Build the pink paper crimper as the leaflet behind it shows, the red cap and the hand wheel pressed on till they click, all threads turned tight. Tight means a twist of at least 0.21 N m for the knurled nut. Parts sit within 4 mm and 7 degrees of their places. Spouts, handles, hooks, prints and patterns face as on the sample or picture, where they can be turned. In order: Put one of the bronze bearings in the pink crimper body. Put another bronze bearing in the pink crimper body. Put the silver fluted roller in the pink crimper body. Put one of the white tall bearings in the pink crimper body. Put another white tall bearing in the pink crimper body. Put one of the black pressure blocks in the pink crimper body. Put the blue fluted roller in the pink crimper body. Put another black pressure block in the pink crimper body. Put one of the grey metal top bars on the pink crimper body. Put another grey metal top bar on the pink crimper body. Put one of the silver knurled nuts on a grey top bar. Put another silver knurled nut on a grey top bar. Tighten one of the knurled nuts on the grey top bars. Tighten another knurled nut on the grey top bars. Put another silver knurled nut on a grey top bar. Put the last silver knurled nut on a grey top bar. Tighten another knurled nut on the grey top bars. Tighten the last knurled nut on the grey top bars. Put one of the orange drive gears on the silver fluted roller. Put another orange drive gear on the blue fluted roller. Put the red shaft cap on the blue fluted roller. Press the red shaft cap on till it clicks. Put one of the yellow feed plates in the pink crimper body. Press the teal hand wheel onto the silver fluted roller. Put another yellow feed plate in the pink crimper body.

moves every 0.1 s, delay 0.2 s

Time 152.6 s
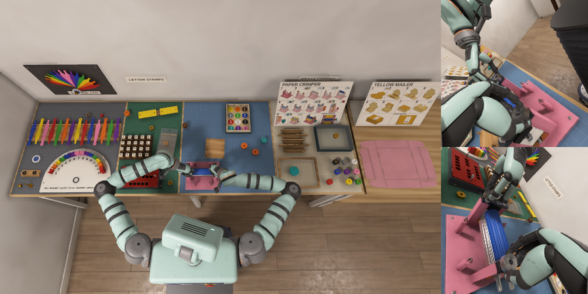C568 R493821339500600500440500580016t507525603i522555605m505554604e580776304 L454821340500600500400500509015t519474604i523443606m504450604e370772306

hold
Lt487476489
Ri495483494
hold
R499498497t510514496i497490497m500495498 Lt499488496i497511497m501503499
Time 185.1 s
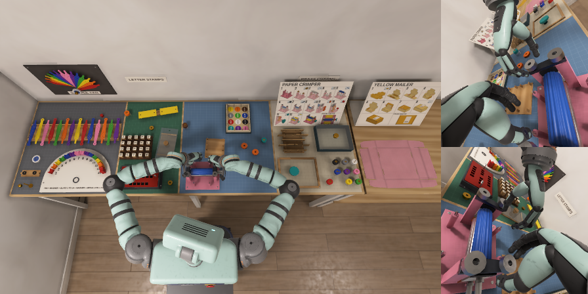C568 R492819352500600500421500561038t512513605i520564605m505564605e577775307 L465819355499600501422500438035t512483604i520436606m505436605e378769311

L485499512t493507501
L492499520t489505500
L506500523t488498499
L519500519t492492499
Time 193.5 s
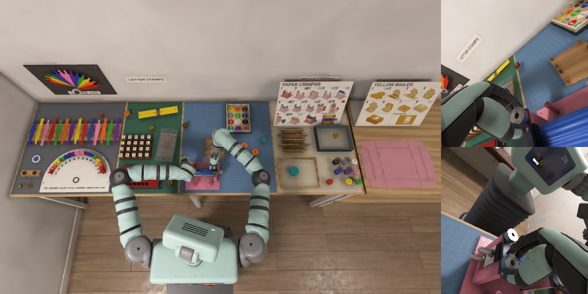C568 R493820352499600500456499410019t513524604i520555605m505556604e547778320 L454821352500600500533500406021t511478604i520444605m505444604e391759316

R500498499501540500500t506535482 L500498500500541500500
R499498499501541500500 L500498500500550500500e462517482
R500498499500540500500 L500498500500552500500
R500498499500540501500 L500498499500552500500
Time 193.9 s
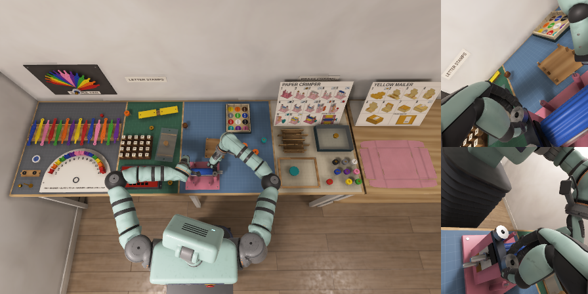C568 R493821352500600500420500441017t512525604i520555605m502554604e561781315 L454821352500600499511499401017t511476604i520445604m505446604e382763313

R500498499500539501500 L500497499500550499500
R500498499500534501500i497481493m502485493 L500497499501542499500
R500498499500529500500 L500497499501532499500
R500498499500527500500 L500497499500528499500
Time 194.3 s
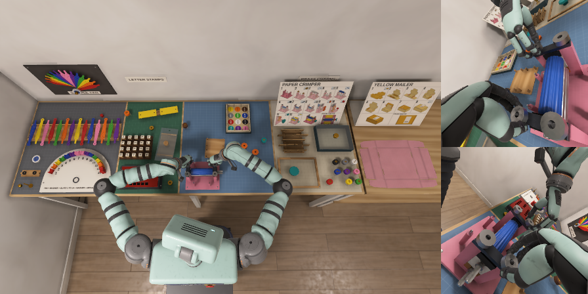C568 R493821352500600500400500506017t514525604i520555605m502553604e573780309 L454821352498600499431498428017t511475604i521445605m506446604e371767307

R500498499500527500500 L500497499500528500500
R500498498500527500500t502534483i497481493 L500497498500528500500
R500498499500527500500 L500497498500527500500
R500498499500527500500 L500497498500527500500
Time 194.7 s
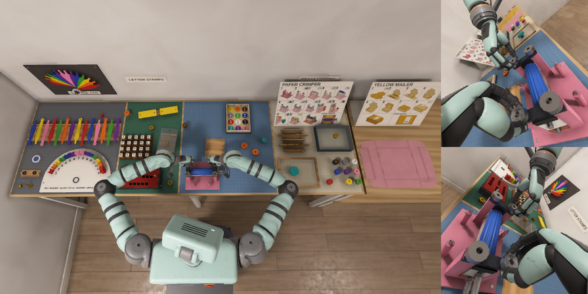C568 R493820352500600500412500548017t514524604i521555605m504554605e577776306 L454821353500600500406500466017t511475604i521445605m506446604e371770307

R500498499500526500500t503533484i496483493m500486493 L500497498500525500500
R500498499500516500500t503531485i496484494 L500497498500516500500
Rt503530486m501487494
Ri496485494
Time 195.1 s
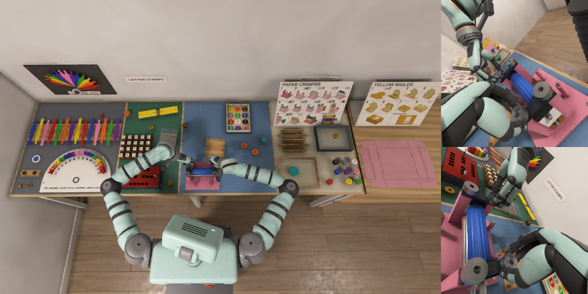C568 R493820352500600500438500578017t512524604i522554605m504554605e577773307 L454821353500600500400500506017t511475604i521445605m506446604e376775309

hold
Rt502523491i497488496m500490496 Lt506473488i497515495m499512495
Rt501508498i499496499m500496499 Lt502490498i499505499m500504499
Rt500499500i500501500m499500500 L500497498501499501500t500501500i500499500m500499500
Rt500499500i500501500m500501500 Lt500501500m500499500
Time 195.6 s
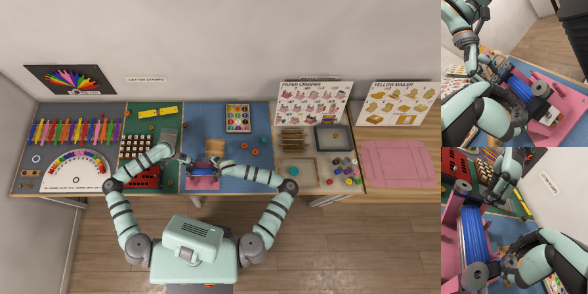C568 R493820352500600500442500581018t512524604i522555605m505555605e576773307 L454821353500600500401500511018t511476604i520444605m505446604e377775310

R500498499500499500500t500499500i500502500m500502500 L499498498500499500500t500501500i500498500m500498500
Rt500499500i500502500m500502500 L499498499500499500500t500501500i500498500m500498500
R500499499500498500500t500494500i500505500m500506500 L500499499500498500500t501506500i500494500m500495500
R499498499500492500500t500491500i499508500m500509500 L501499499500492500500t501508500i500492500m500491500
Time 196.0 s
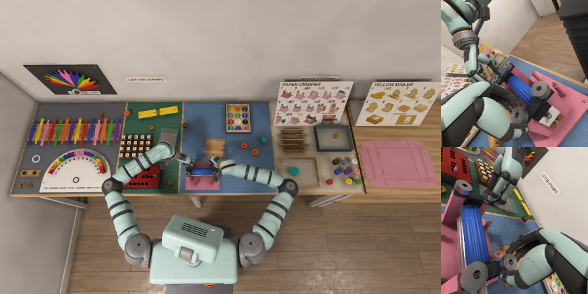C568 R493820352500600500441500581023t512521604i522557605m505557605e576773307 L454821352500600500400500510023t511478604i521442605m506443605e376775310

R498498498500483500500t500494500i498505500m501506500 L501499500500483500500t501506500i500495500m500494500
R499499498500469500500m501502500 L500498500500469501500t501503500i500499500m500498500
R500499499500456500500t501500500 L499498499501456501500
R501498499500451500500 L499499498501451500500
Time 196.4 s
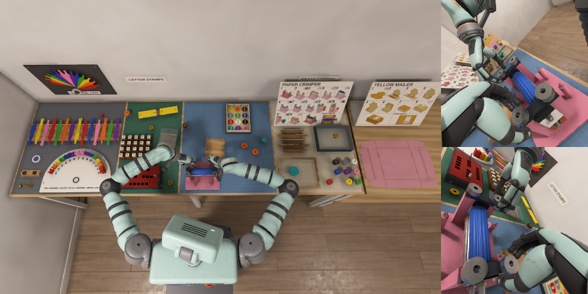C568 R492820352500600500426501567038t512514604i521564605m505565605e577774307 L455821353499600500401499490037t512485604i521435605m506435605e375774309

R501499499500450500500 L500499498500451499500
R500499499500450500500 L500498499500451499500
R500498499500450500500 L500498499501450500500
R500498499500450500500 L500498499501449500500
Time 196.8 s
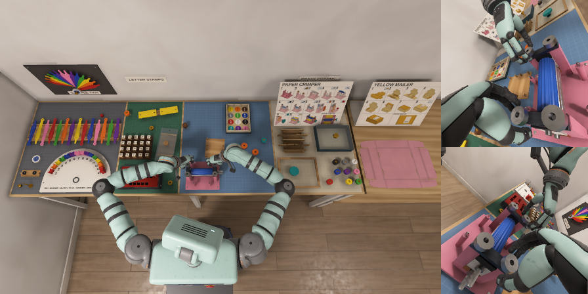C568 R493820352501600499400501500037t513514604i520564605m506564605e574778309 L454821352499600499433499426036t512485604i521436605m506436605e371765307

R500499498500450500500t500503500i500497500m500497500 L501498499501449500500t500497500i499502500m500502500
R500499498500451500500t500508500i500492500m500492500 L501498499500450500500t500491500i499508500m500508500e542483519
R500498499501454500500t500512500i500488500m500488500 L500497499500454501500t500488500i500512500m500511500
R500498499501471499500t500509498i499496499m500496498 L500497499501471501500t501495500i500502500m500502500
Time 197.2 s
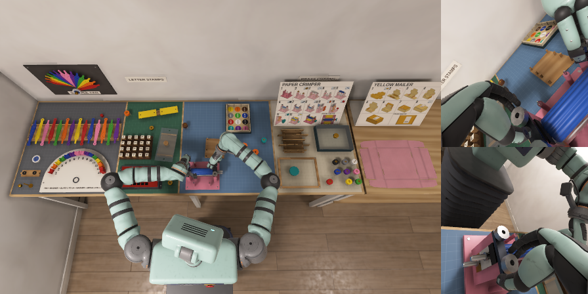C568 R493821352500600499428499430034t513516604i520562605m506562605e558779316 L455821352501600499504499400034t512484604i520437605m506437605e381761312

Rt502521493i498491497m499491496 Lt502485496i499504499m499504498
Rt504533485i497484494m499485493 Lt504472488i498510496m499509495
R500498498500504499500t504535483i498482494m499484493 L500498499499503501500t505465482i498515494m499514493
R500497498500518499500t505535482i498481493m499483492 L499498500499517501500t505467483
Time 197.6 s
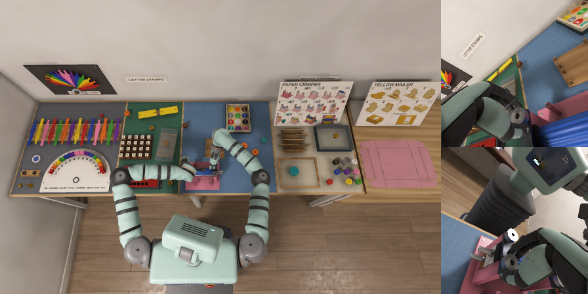C568 R492821352500600500457499410020t513523604i519556605m505556604e546777320 L455821352500600501538500407021t512478604i520444605m505444604e393755316

R500497498501533500500 L499498500500532500500t505465483i498518494m500515494
R500498498501539500500t506535482m500483493 L499497500500539500500
R500498498500540500500m501484493 L499497500500541500500
R500497499500541500500 L499498500500541500500t505465482
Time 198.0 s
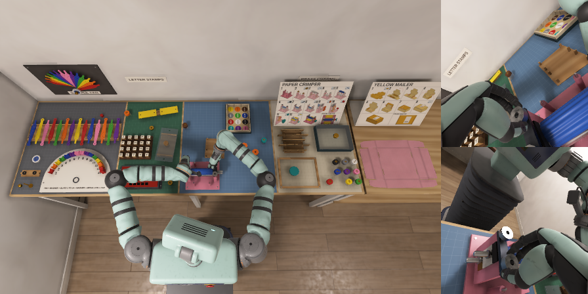C568 R493821352500600500429500429018t511524604i520555605m503554604e553779318 L455821352500600500506500400018t512476604i520445605m504446604e386759314

R500498499500541500500 L500498500500540500500
R500498499500540501500 L500498500500540500500
R500498500501539501500e524491488 L500498500500540499500
R500497500501535500500t514534483i497485494m498482492 L500498500500534499500
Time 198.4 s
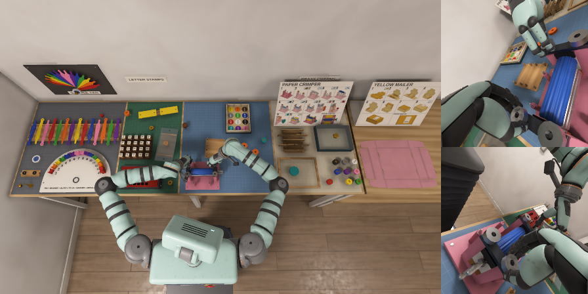C568 R493821352501600499401501483017t506525603i521553605m506556605e568780312 L454821352499600500447499415018t512476604i521445605m505445604e374764308

R501497501500530500500t517532485i497486495 L500498500500529500500
R501497501500528500500t519531485i497487495m498483492 L501498499500528500500
R501497500501528500500t520529487m500486494 L501498499500528500500t501466482i496519492
R500497497500528500500t519525489m500490496 L501498498500528501500
